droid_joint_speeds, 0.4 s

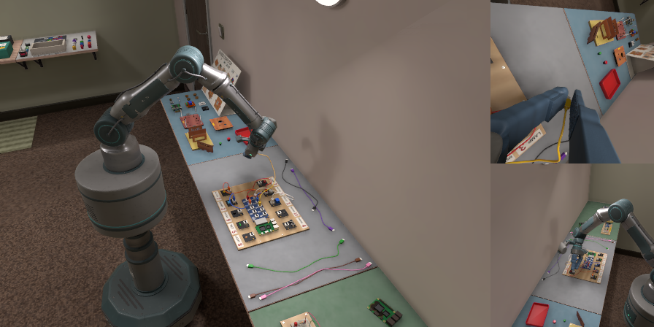R joints 47 46 95 39 65 -11, 488 -284 142, 22 60 -77, 82 32 48, 9. Torso joints 221. Base. Camera -439 -1294 1063, 54 60 -58, 73 -68 -3

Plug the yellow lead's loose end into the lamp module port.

[0.01, -0.23, 0.20, -0.16, -0.36, -0.48, 0.93, 0.000, 0.000, 0.000, 0.000]
